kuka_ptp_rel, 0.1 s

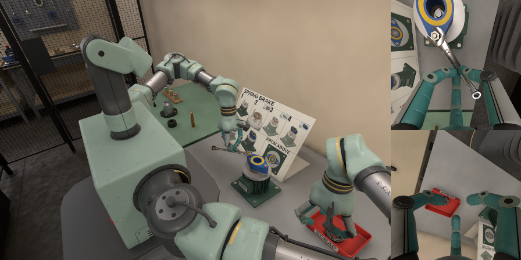R joints 101 63 -98 126 -120 107 120, 388 -298 200, 0 0 -100, 3 100 0, 44, tips 0 -30 132, 26 15 133, -26 15 133. L joints 101 38 -105 119 -105 82 -89, 413 112 176, -5 -17 -98, -81 -57 14, 1, tips 0 13 146, 4 -4 145, -6 -3 146. Torso joints 447. Base. Camera -18 -445 758, 36 74 -57, 86 -50 -10

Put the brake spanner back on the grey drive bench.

R: PTP_REL {A1 0.00, A2 0.05, A3 0.00, A4 0.03, A5 0.00, A6 -0.01, A7 -0.02}
L: PTP_REL {A1 -0.02, A2 0.21, A3 0.05, A4 0.67, A5 -0.42, A6 -0.02, A7 1.25}
L: GRIP(25.0)
